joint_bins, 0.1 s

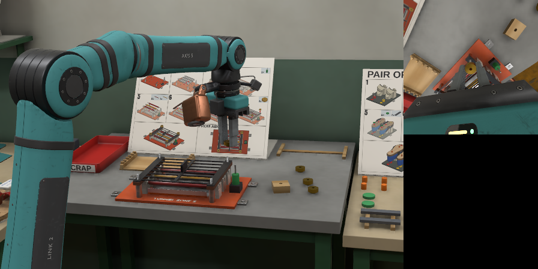R joints 3 9 89 0 81 -167, 756 -33 111, 1 0 -100, -27 -96 0, 24. Camera -598 -880 598, 79 54 -28, 55 -83 -4

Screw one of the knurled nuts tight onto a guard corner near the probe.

128 128 128 128 128 128 0
